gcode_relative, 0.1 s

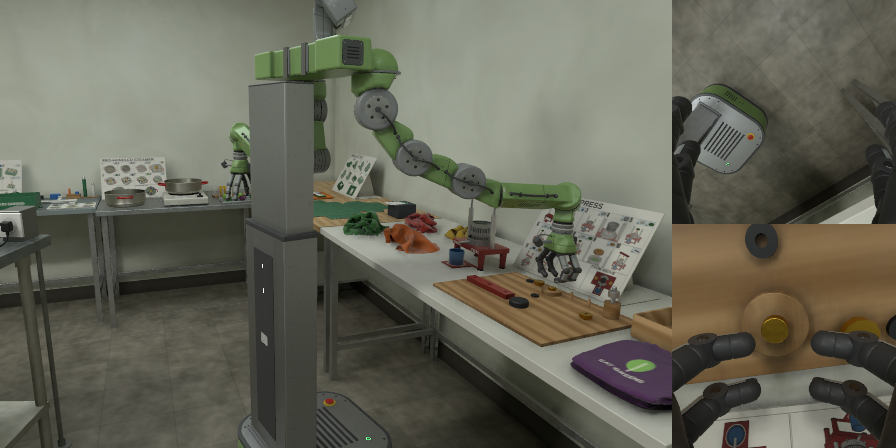R 575 -474 49, -1 1 -100, 29 96 0, 34, tips 19 -25 131, 18 25 131, -18 25 131, -18 -25 131. L 5 617 201, 0 0 -100, 81 59 0, 126, tips 18 74 147, 18 -74 147, -18 -74 147, -18 74 147. Base. Camera -751 -1316 530, 52 82 -22, 85 -53 1

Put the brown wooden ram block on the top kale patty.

T1 G91 G1 X-0.8 Y-2.0 Z-1.5 A-0.1 B0.0 C-0.3 S34.1
